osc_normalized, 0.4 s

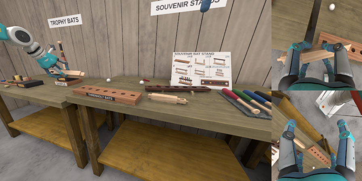R 350 -54 322, 0 2 -100, 1 100 2, 126, tips 0 -73 123, 72 0 123, 0 72 123, -72 0 123. L 612 553 135, 65 -6 -76, 60 -57 56, 40, tips 0 25 123, 26 0 122, 0 -28 122, -28 0 122. Base. Head 13 20. Camera 168 22 233, 91 22 -34, 23 -97 0

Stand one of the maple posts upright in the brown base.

[0.000, 0.000, 0.000, 0.000, 0.000, 0.000, -1.00, 0.000, 0.000, 0.000, 0.000, 0.000, 0.000, 0.000, 0.000, 0.000, 0.000, 0.000, 0.000, 0.101, -0.100, 0.081, 0.568, -0.300, -0.593, 0.60, 0.000, 0.000, 0.000, 0.000, 0.000, 0.000, 0.000, 0.000, 0.000, 0.000, 0.000, 0.000, 0.000, 0.000, 0.000, 0.000, 0.000]
